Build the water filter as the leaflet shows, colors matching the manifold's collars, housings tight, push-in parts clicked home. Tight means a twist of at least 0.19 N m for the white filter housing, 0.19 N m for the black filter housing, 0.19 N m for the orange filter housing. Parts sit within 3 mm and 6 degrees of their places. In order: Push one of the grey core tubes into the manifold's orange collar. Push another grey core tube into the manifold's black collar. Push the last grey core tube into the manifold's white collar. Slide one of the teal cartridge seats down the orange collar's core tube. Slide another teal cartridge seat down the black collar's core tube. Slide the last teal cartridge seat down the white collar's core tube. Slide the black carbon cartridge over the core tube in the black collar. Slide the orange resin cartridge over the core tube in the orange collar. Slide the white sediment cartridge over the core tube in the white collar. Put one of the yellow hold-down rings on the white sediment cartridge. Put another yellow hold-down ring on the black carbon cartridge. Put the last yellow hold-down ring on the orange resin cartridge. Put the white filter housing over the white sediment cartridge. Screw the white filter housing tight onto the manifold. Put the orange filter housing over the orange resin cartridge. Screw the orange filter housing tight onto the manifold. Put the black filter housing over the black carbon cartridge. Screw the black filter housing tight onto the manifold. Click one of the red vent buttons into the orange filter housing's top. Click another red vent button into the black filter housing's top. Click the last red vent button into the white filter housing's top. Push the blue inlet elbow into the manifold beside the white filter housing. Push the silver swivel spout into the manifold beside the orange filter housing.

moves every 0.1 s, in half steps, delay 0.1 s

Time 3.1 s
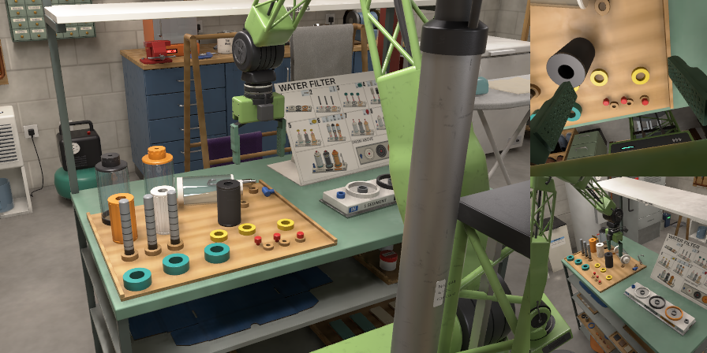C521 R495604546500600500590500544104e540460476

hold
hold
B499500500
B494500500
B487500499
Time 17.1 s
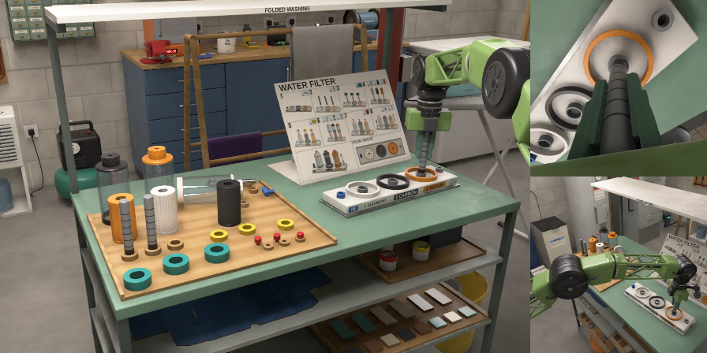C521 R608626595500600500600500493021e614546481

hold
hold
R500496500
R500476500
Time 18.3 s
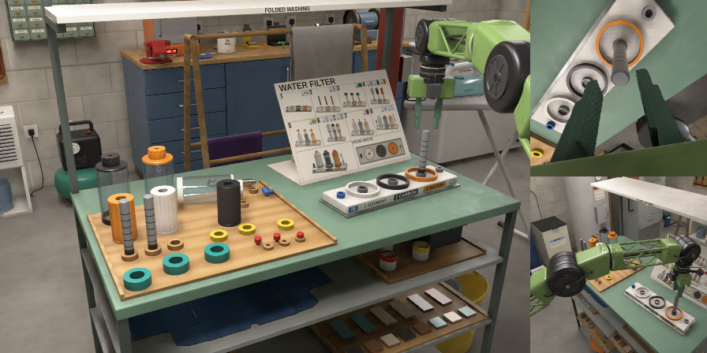C521 R607602594500600500600500492038e613542479

R416500463500510500500
R413508461500510500500
R411508461498508500500
R414510463498508500500
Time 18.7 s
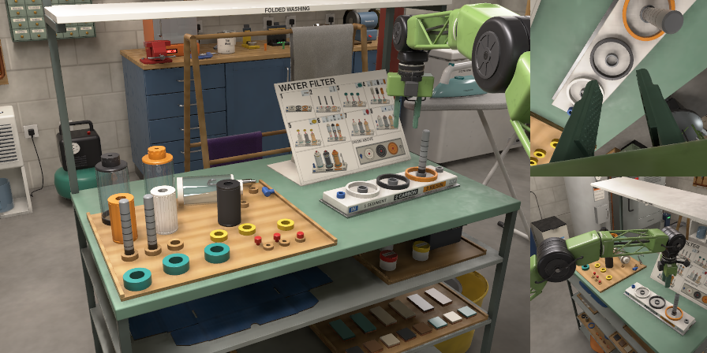C521 R589601587500600501599500485038e603531472

R418510465500508500500
R434508469500508500500
R453506479500506500500
R475504489
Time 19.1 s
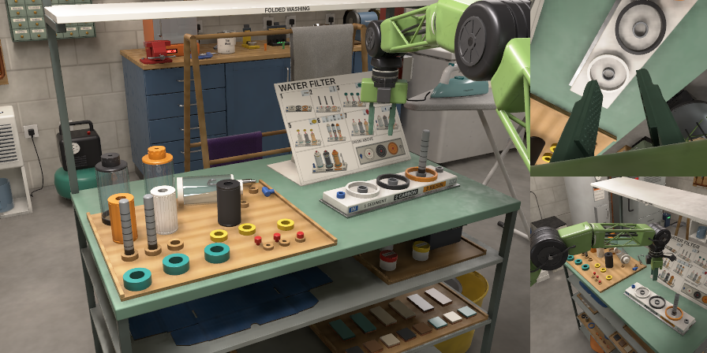C521 R572603579500600500598500479038e594525466

hold
hold
hold
B499500501
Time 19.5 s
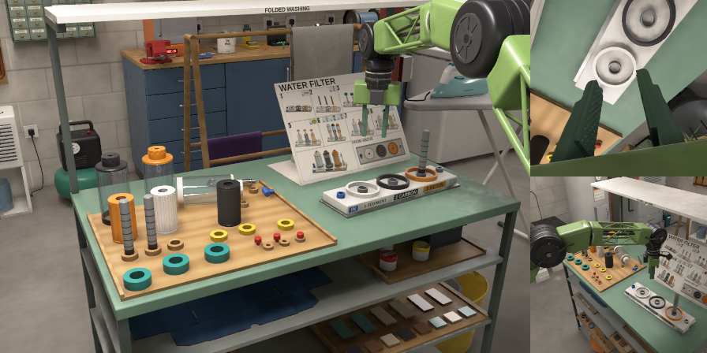C521 R569603578500600500598500478038e592524465

B492500510
B481499524
B474499533
B478500527
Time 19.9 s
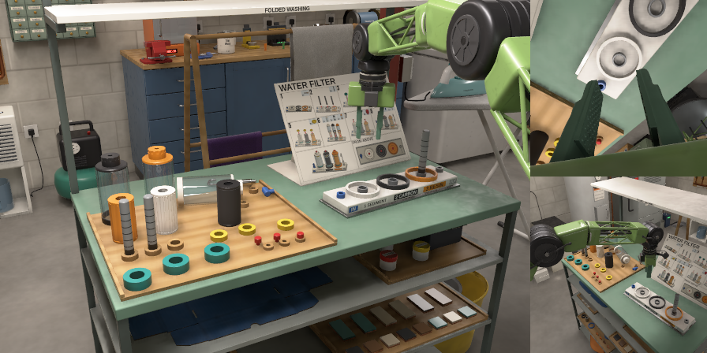C521 R562604573500600500598500481038e589524461

hold
hold
hold
hold
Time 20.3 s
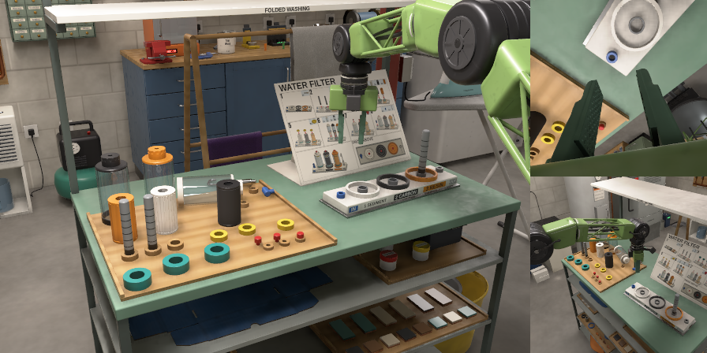C521 R552604564500600500599500486038e584524454

R500498500
hold
hold
R476500486500502500500
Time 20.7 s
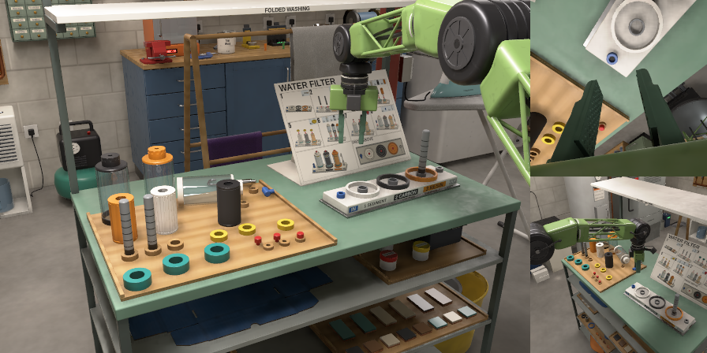C521 R552603564500600500599500486038e584524454

R451500473500506500500
R423500458500508500500
R410502451500510500500
R404500446500512500500
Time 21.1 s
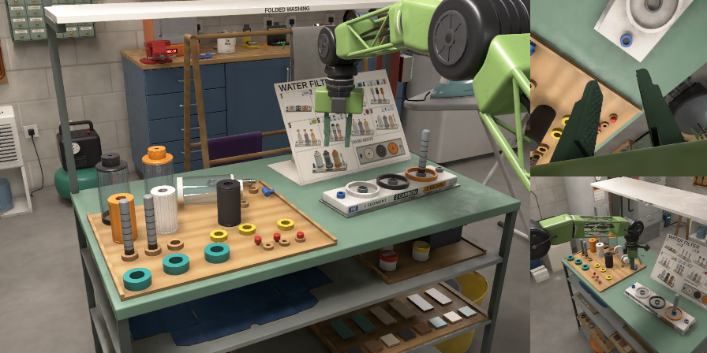C521 R541604558500600500598500482038e579522451

R402498446500512500500
R404500448500510500500
R402500448500510500500
R404500446500512500500
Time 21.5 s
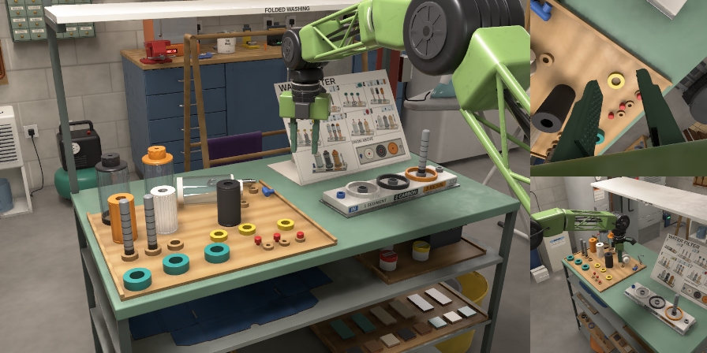C521 R517604545500600500596500472038e565518442

R402500446500512500500
R402500448498510500500
R404500448498510502500
R404502446500512502500
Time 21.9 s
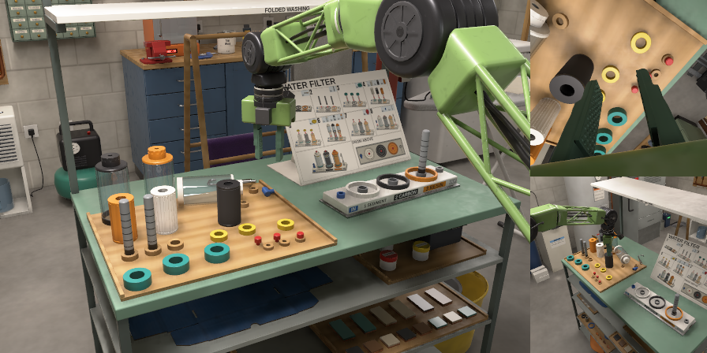C521 R496604534500600500593500464038e553518436

R404500446500512500500
R402500446500510500500
R402502448500510500500
R402500446500510500500
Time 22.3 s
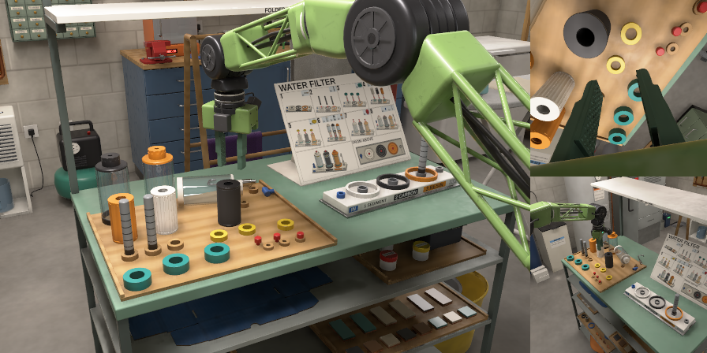C521 R475604522500600500590500457038e542519430

R402502448500512500500
R404500448500512502500
R404498446500510502500
R404502446500510500500
